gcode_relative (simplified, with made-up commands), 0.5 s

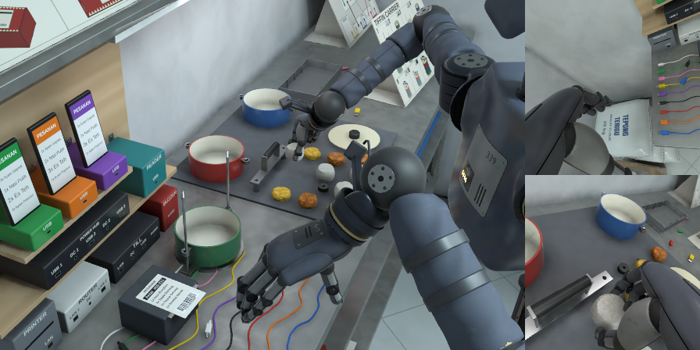R 350 -566 77, 26 -1 -97, -4 -100 0, 27, tips 15 18 124, 15 75 125, 6 43 69, -10 41 62, -21 40 56. L 475 270 375, 0 0 -100, -100 0 0, 96, tips 15 12 123, 21 -106 124, 4 -106 125, -13 -107 122, -28 -104 102. Base. Camera 575 861 973, -8 -82 -56, -100 8 2

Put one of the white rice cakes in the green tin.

T1 G91 G1 X53.3 Y10.1 Z51.5 A0.0 B0.0 C7.7 S11.5
